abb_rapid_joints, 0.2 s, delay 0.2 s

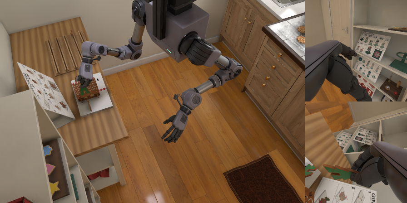R joints 4 10 128 35 -85 -71, 494 -233 257, 57 -15 -81, 27 96 1, 2, tips 15 39 124, 21 56 125, 5 56 124, -12 42 56, -28 40 51. L joints -52 8 138 -35 -28 90, 297 301 244, 63 -29 -72, -63 -74 -25, 96, tips 15 12 123, 26 -105 124, 5 -106 125, -16 -106 122, -40 -102 103. Torso joints 713. Base. Camera 746 792 1425, -35 -47 -81, -79 61 -1
T_ROB_R: MoveAbsJ [4.0,9.8,127.9,35.0,-85.3,-71.3], vmax, fine, tool0;
T_ROB_R: g_MoveTo 1.9;
T_ROB_R: Set_thumb [15.0,39.5,123.8];
T_ROB_R: Set_index [21.3,56.4,125.1];
T_ROB_R: Set_middle [5.0,56.4,124.5];
T_ROB_R: Set_ring [-11.7,42.1,56.0];
T_ROB_R: Set_little [-27.6,39.7,51.2];
T_ROB_L: MoveAbsJ [-52.0,7.9,137.9,-35.2,-28.0,90.4], vmax, fine, tool0;
T_ROB_L: g_MoveTo 96.0;
T_ROB_L: Set_thumb [15.0,12.0,123.1];
T_ROB_L: Set_index [25.9,-105.4,124.4];
T_ROB_L: Set_middle [5.0,-106.2,125.3];
T_ROB_L: Set_ring [-16.1,-106.4,121.7];
T_ROB_L: Set_little [-39.7,-102.1,103.2];
Set_torso [713.2];
Set_base [0.0,0.0,0.0];

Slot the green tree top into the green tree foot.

T_ROB_R: MoveAbsJ [-0.3,9.3,121.2,36.3,-76.5,-78.4], vmax, fine, tool0;
T_ROB_R: g_MoveTo 0.0;
T_ROB_R: Set_thumb [16.9,55.7,117.7];
T_ROB_R: Set_index [20.2,47.1,121.6];
T_ROB_R: Set_middle [5.0,49.7,121.4];
T_ROB_R: Set_ring [-11.6,42.1,55.9];
T_ROB_R: Set_little [-27.4,39.8,51.1];
Set_base [0.0,0.1,0.0];
